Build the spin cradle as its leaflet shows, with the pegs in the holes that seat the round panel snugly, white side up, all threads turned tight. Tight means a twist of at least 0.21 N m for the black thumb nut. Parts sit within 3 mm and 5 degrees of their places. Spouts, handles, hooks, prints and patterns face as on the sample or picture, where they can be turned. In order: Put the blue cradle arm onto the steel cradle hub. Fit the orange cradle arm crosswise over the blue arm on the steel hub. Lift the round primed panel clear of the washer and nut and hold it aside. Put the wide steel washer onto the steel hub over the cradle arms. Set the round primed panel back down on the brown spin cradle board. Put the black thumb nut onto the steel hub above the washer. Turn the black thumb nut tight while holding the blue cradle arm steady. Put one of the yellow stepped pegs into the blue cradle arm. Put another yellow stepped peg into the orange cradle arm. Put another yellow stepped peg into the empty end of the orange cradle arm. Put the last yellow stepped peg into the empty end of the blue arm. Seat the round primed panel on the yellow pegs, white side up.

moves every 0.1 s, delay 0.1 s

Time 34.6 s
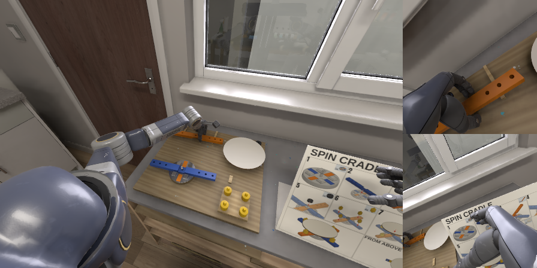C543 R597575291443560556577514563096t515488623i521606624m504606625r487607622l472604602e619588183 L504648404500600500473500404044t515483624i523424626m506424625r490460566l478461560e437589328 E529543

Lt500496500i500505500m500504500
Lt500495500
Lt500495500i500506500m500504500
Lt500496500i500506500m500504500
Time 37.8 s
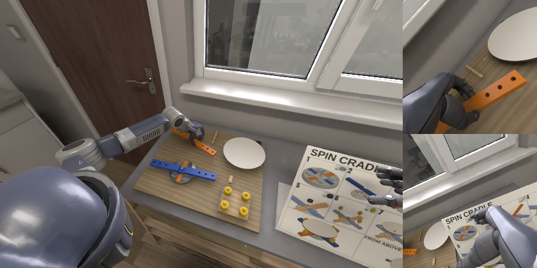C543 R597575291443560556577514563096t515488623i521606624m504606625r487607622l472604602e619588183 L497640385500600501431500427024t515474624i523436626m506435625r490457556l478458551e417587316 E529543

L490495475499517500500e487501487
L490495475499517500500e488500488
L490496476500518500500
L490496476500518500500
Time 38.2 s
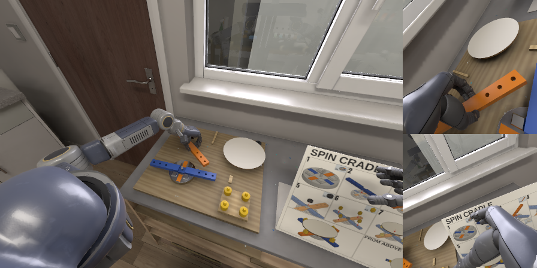C543 R597575292443560556577514563096t515488623i521606624m504606625r487607622l472604602e619588183 L492638374500600500415500448024t515474624i523436626m506435625r490457556l478458551e411588310 E529543

L491495475500517500500
L490496475500517500500
L490496475500517500500e493499491
L490496476500517501500e493496493
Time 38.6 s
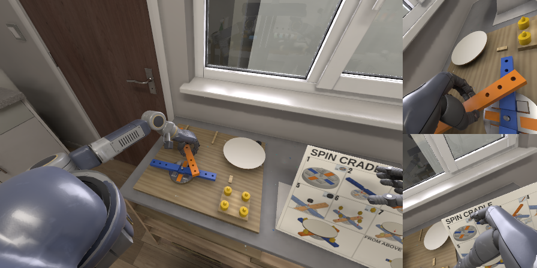C543 R597575292443560556577514563096t515488623i521606624m504606625r487607622l472604602e619588183 L488636364501600500404501472024t515474624i523436626m506435625r490457556l478458551e407589304 E529543

L490496476500518501500
L491496475500518500500
L491495475500517500500
L490496476499517500500
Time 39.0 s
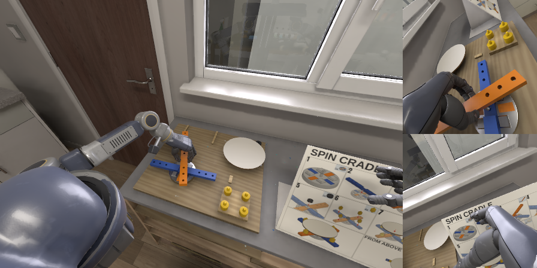C543 R597575292443560556577514563096t515488623i521606624m504606625r487607622l472604602e619588183 L485635354500600501400500496024t515474624i523436626m506435625r490457556l478458551e405589301 E529543

L491498477499516500500e496497495
L492500479500514500500e496497495
L494502485500510500500
L497504491500506500500
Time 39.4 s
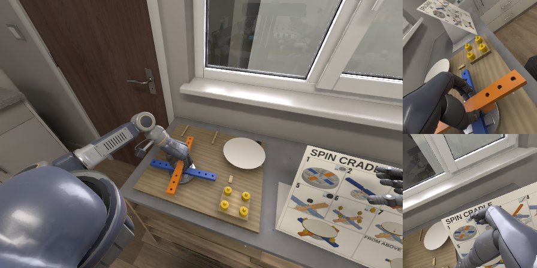C543 R597575292443560556577514563096t515488623i521606624m504606625r487607622l472604602e619588183 L481635345500600500402500520024t515474624i523436626m506435625r490457556l478458551e403588298 E529543

L498503495
L499501498
hold
hold
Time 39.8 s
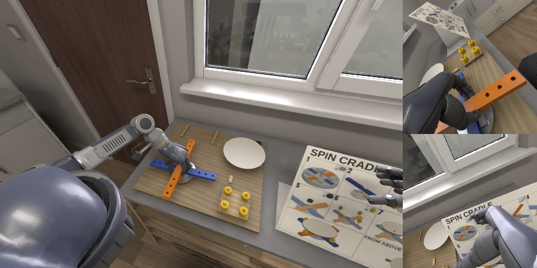C543 R597575292443560556577514563096t515488623i521606624m504606625r487607622l472604602e619588183 L480636342500600500403500525024t515474624i523436626m506435625r490457556l478458551e403589297 E529543

L500501500
L500503500500499500500
L501505500500498500500
L500506500
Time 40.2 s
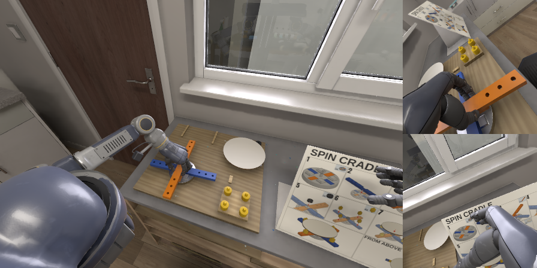C543 R597575292443560556577514563096t515488623i521606624m504606625r487607622l472604602e619588183 L480637343500600500403500524024t515474624i523436626m506435625r490457556l478458551e403589297 E529543

L500506499500499500500
L500505499
hold
hold
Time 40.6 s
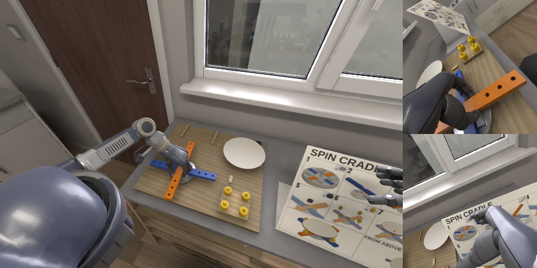C543 R597575292443560556577514563096t515488623i521606624m504606625r487607622l472604602e619588183 L480640343500600500403500523024t515474624i523436626m506435625r490457556l478458551e403591297 E529543

hold
L499501499
L499503499
L500505499
L500506499
